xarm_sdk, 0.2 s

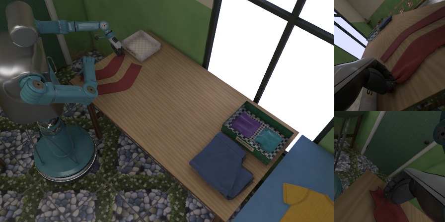R 293 187 22, 0 0 -100, -36 93 0, 0, tips 16 43 123, 21 56 125, 4 55 124. L 568 303 21, 3 -4 -100, -56 83 -5, 0, tips 16 -42 122, 21 -56 125, 4 -54 124. Base. Camera 304 -1265 1538, 22 53 -82, 94 -35 3
right.set_servo_cartesian([293.2, 187.3, 21.5, -179.9, 0.2, -158.8])
right.set_gripper_position(0)
right.move_thumb(16.4, 42.7, 122.5)
right.move_index(21.2, 56.5, 125.3)
right.move_middle(3.8, 55.3, 124.0)
left.set_servo_cartesian([568.0, 303.5, 21.0, -177.1, 0.1, -146.0])
left.set_gripper_position(0)
left.move_thumb(16.1, -42.4, 122.2)
left.move_index(20.8, -55.5, 124.5)
left.move_middle(4.2, -54.2, 123.6)
base.move(0.0, 0.0, 0.0)

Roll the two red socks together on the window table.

right.set_servo_cartesian([298.0, 176.2, 38.2, -180.4, 0.0, -158.8])
right.move_thumb(17.4, 57.2, 116.6)
right.move_index(20.2, 43.5, 120.1)
right.move_middle(4.4, 51.0, 122.1)
left.set_servo_cartesian([573.2, 292.0, 37.9, -177.1, 0.1, -147.6])
left.move_thumb(17.3, -56.6, 116.4)
left.move_index(20.7, -44.5, 120.1)
left.move_middle(3.9, -51.6, 122.0)
base.move(0.1, -0.1, 0.0)
